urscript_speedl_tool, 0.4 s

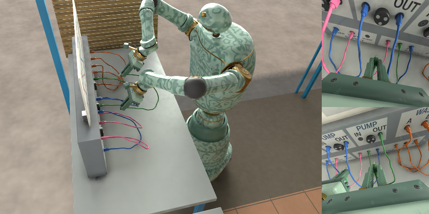R -162 915 1141, -63 76 -16, -25 0 97, 12. L -156 1006 984, -61 78 -15, -24 0 97, 12. Base. Camera 1157, 2 71 70, 100 -3 0

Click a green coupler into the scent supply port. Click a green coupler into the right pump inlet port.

speedl(in_tool([0.025, 0.001, 0.034, 0.00, 0.00, 0.00]), a=5) # right
rq_move(255) # right
speedl(in_tool([-0.002, -0.055, 0.154, 0.00, 0.00, 0.00]), a=5) # left
rq_move(255) # left
set_base([0.000, 0.000, 0.000])
